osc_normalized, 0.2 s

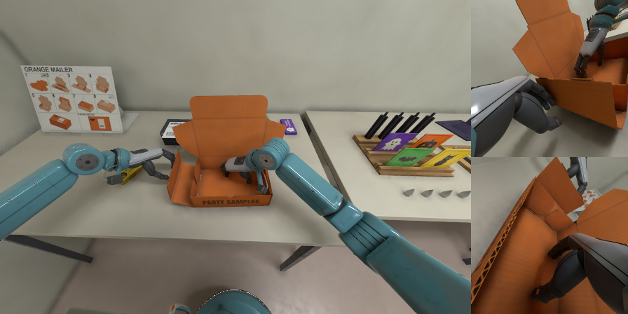R 525 31 17, 18 -4 -98, 30 95 2, 73, tips 12 1 124, 19 88 125, 4 91 125. L 495 264 68, 4 -35 -94, -88 43 -20, 26, tips 15 -26 124, 21 -66 125, 4 -68 125. Base. Head 5 47. Camera 179 7 502, 68 6 -73, 9 -100 0

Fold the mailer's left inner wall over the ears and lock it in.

[0.000, 0.000, 0.000, 0.000, 0.000, 0.000, -0.53, 0.000, 0.000, 0.000, 0.000, 0.000, 0.000, 0.000, 0.000, 0.000, 0.006, -0.076, 0.085, 0.154, -0.062, -0.160, 0.28, 0.002, 0.009, -0.001, 0.002, -0.026, -0.001, 0.000, -0.010, 0.000, 0.000, 0.000, 0.000, 0.000, 0.000]
